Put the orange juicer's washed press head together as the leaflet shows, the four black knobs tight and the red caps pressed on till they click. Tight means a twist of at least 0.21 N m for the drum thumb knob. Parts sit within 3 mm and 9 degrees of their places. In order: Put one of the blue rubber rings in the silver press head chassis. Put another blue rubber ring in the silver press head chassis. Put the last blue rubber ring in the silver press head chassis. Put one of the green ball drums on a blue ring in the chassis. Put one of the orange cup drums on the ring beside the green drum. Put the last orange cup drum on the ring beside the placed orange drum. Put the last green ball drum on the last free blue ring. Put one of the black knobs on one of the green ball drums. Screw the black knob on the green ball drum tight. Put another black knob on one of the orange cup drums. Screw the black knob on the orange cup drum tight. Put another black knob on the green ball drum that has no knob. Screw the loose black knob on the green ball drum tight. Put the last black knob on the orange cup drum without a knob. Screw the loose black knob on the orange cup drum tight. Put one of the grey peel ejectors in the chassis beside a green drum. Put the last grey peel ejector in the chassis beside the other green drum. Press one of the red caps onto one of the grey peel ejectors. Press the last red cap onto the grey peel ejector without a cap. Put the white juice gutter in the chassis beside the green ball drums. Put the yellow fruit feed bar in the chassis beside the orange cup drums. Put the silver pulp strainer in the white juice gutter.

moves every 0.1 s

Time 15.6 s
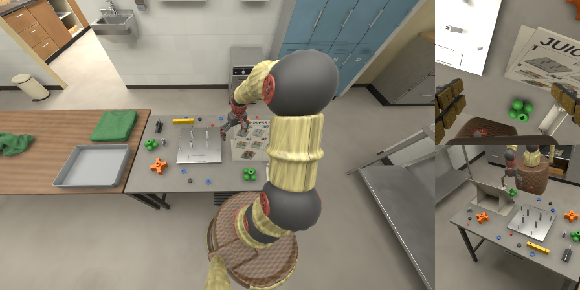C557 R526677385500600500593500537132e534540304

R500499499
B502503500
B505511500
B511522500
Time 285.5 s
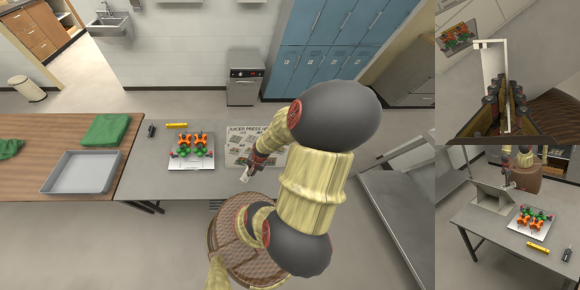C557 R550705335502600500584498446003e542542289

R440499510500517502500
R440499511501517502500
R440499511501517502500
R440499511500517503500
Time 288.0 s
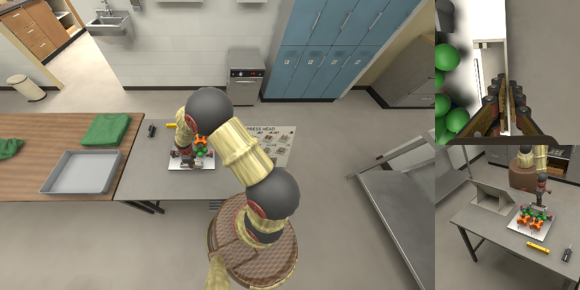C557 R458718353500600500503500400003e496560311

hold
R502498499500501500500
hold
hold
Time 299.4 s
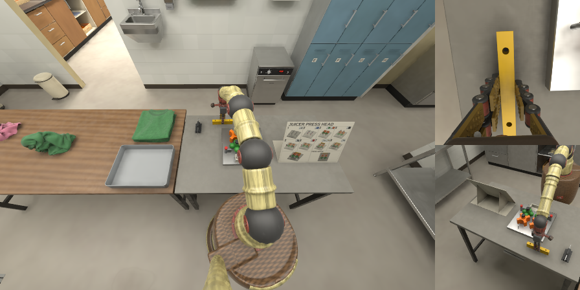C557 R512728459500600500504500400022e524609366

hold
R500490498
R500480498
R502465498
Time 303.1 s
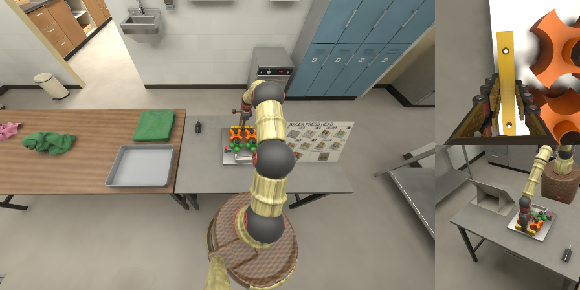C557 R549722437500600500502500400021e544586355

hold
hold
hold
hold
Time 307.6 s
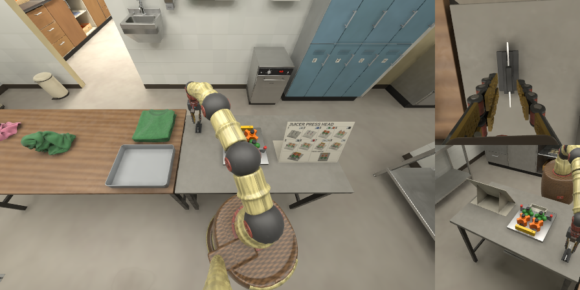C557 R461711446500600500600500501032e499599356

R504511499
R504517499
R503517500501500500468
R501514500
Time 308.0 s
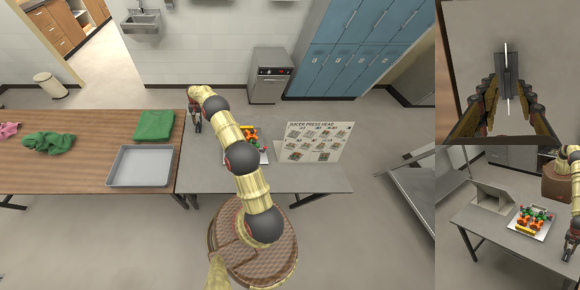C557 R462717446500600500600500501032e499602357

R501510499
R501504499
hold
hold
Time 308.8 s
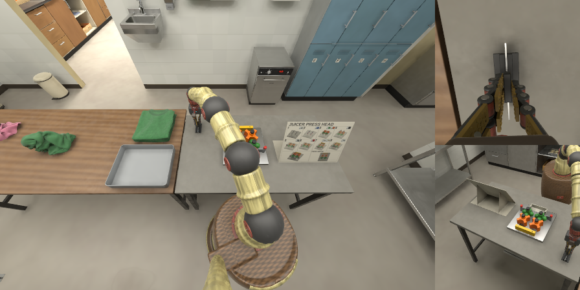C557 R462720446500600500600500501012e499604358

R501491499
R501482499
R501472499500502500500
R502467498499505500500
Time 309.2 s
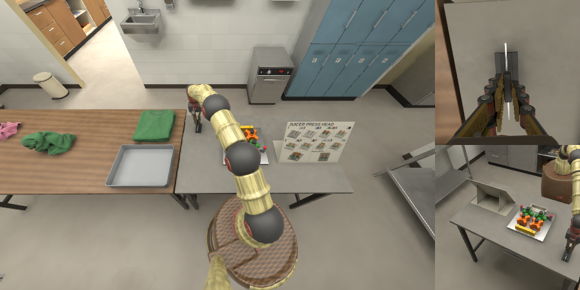C557 R462713446500600500600500499011e499600357

R502457498499510500500
R505450497500515500500
R512447491500517500500
R522453482499517500500
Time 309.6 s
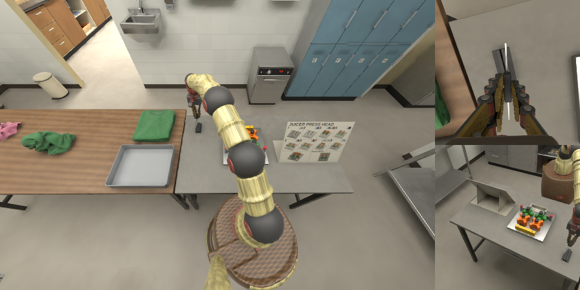C557 R465694444500600501598500479011e502589352

R533466474499518500500
R541479468499518500500
R545491464499518500500
R546496463499518500500
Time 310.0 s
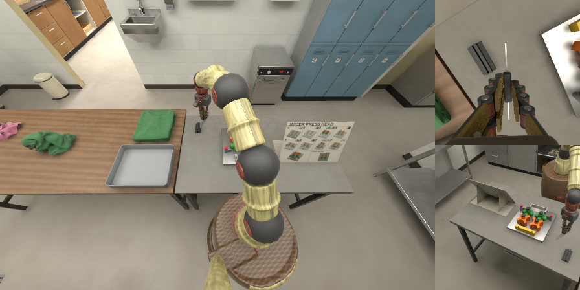C557 R480687431499600501589501455011e510572343

R547498462499518499500
R546498463499518499500
R546498462499518499500
R546499463499518500500
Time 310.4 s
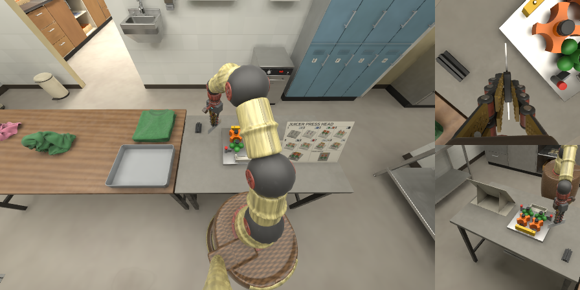C557 R496687418500600500577500436011e520560332

R546498463500518500500
R546498463500518499500
R546498462499518499500
R545499462499518499500
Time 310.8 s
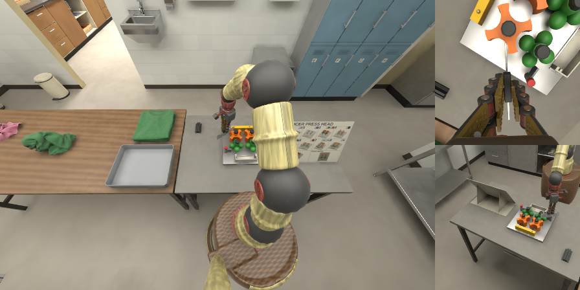C557 R516687402499600501556501417011e528552322

R545498463499518499500
R545498463499517499500
R545498463499517500500
R544501463499518500500
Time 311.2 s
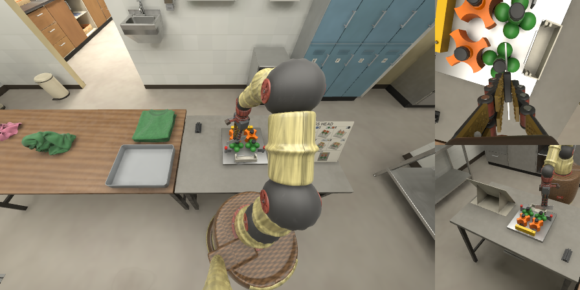C557 R534687387499600500534501406011e536547311

R543507464499518499500
R539515468500517499500
R529526476500516499500
R519533483499514499500
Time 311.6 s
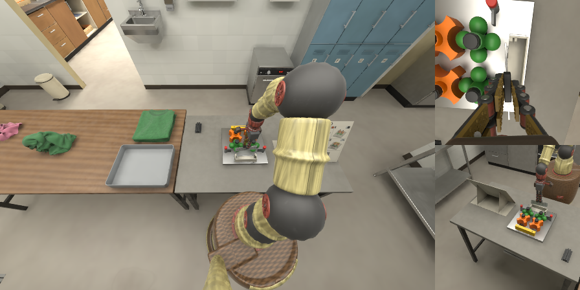C557 R548695376499600500510500401011e542546307

R510530492499510499500
R504521496500507499500
R501509498
hold
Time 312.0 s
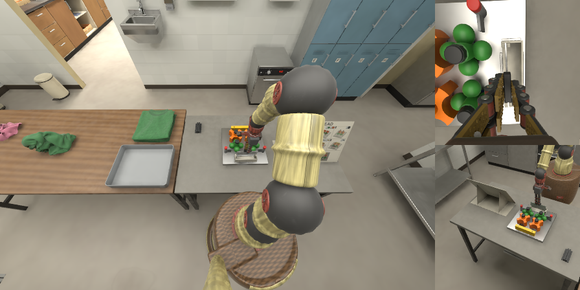C557 R550703374500600500502500400011e543550312

hold
hold
hold
hold
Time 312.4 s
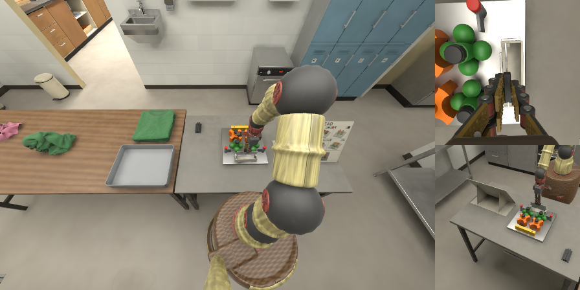C557 R550703374500600500502500400011e543550312

R499498500
R498498500
hold
hold
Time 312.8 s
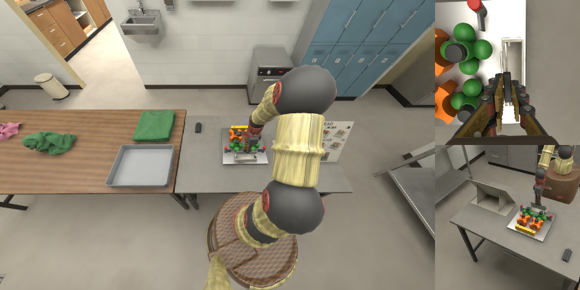C557 R549703374500600500502500400011e543550312

hold
R499501498
R499503498500501500500
R499505498
R500505500
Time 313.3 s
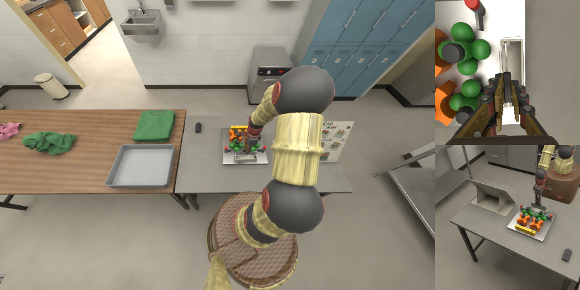C557 R549704374500600500501500400011e543551313

R500505499
R500504499
hold
R500500499
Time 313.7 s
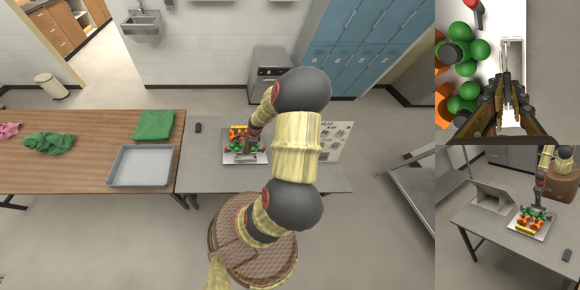C557 R549707374500600500501500400011e543552315

hold
hold
R500505499
R500512499
R500515498
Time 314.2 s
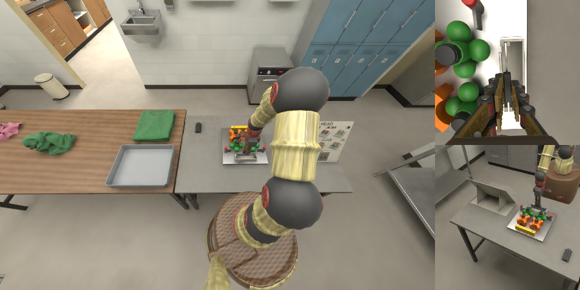C557 R549710374500600499501499400011e543553317

R500512499500500500514
R500508499500500500512
R500506498
hold
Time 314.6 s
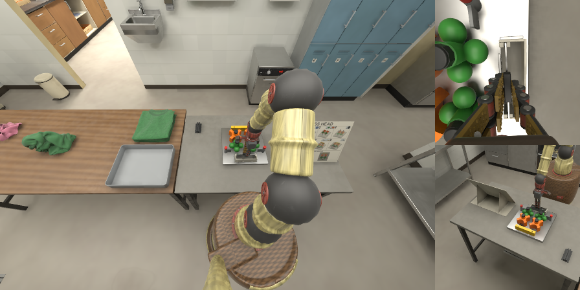C557 R549714374500600499501499400012e544556320

hold
hold
hold
hold
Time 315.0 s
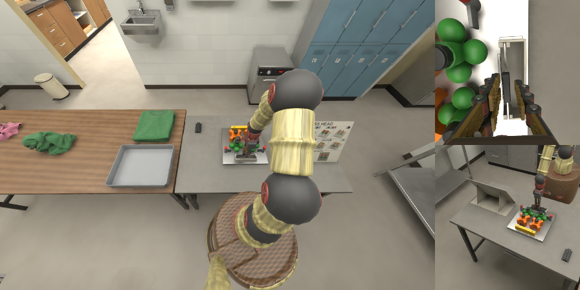C557 R549715374500600499501499400024e544556320

hold
hold
hold
R499491499
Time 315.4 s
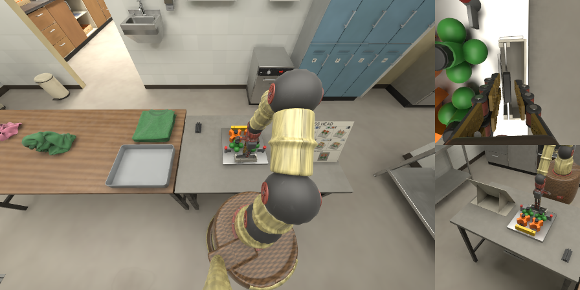C557 R549715374500600499501499400024e544556320

R500481499500500500540
R501467499500500499540
R503458495500500500540
R511455490500500500540
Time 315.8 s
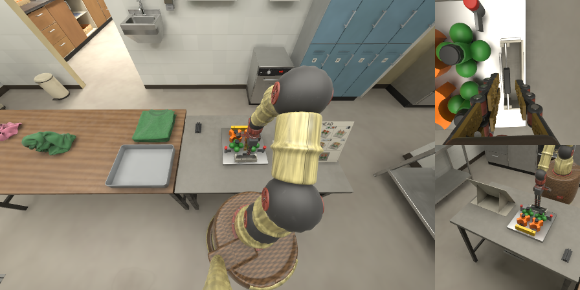C557 R550704373500600500501500400029e543550312

R522460482500500500540
R533471473499500500540
R540481468499500500540
R543487465499500500536
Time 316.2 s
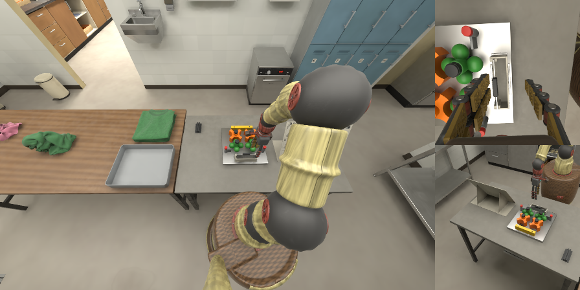C557 R561691365500600500502500400063e546543298

R544489465
R541490466
R536491470
R526493478
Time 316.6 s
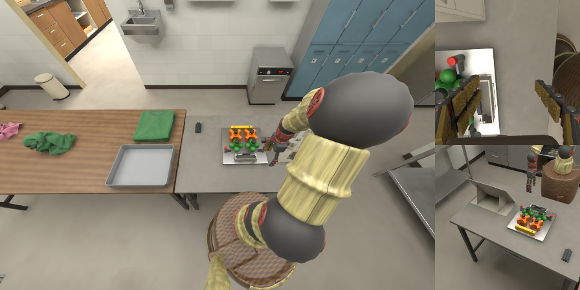C557 R577687352499600500502500400090e549540289

R517496485
R508498491
R503498496
hold
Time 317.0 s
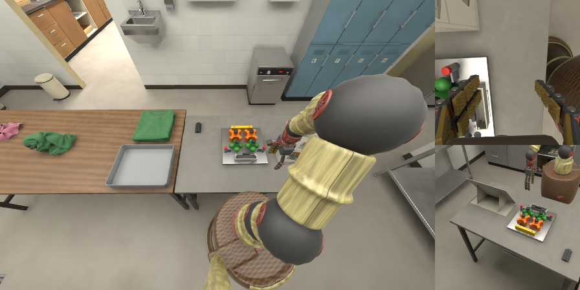C557 R582687348500600499502499400090e550539287

hold
hold
hold
hold
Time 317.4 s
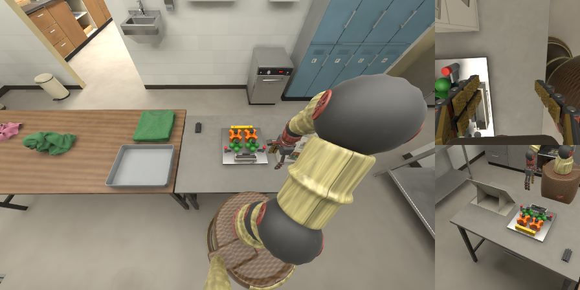C557 R582687348500600499502499400090e550539287

hold
hold
hold
hold
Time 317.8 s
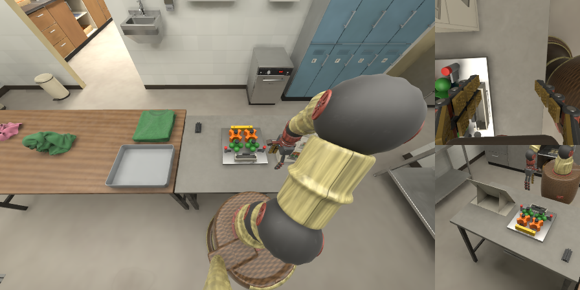C557 R582687348500600499502499400090e550539287

done
